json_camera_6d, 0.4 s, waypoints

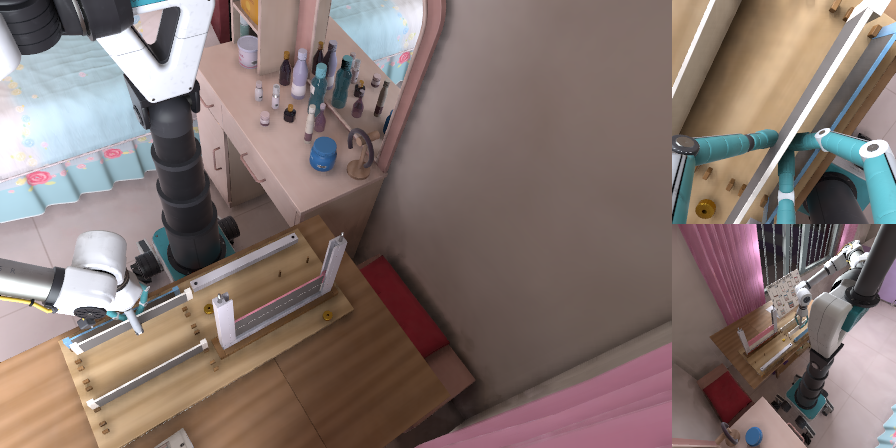R -443 213 1019, -15 54 83, -55 -74 38, 5, tips 0 -12 199, 5 6 198, -5 6 198. Base. Camera 1109, 15 -54 -83
{"arm": {"position": [-0.443, 0.213, 1.019], "rotation": [-0.819, 0.398, -0.412, -0.553, -0.740, 0.383], "gripper": 0.005, "thumb": [0.000, -0.012, 0.199], "index": [0.005, 0.006, 0.198], "middle": [-0.005, 0.006, 0.198]}, "base": [0.000, 0.000, 0.000]}

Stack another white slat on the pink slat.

{"arm": {"position": [-0.307, 0.111, 0.979], "rotation": [-0.819, 0.398, -0.413, -0.548, -0.754, 0.361], "gripper": 0.000, "thumb": [0.000, -0.001, 0.195], "index": [-0.003, -0.002, 0.194], "middle": [0.003, -0.002, 0.194]}, "base": [0.000, 0.000, 0.000]}
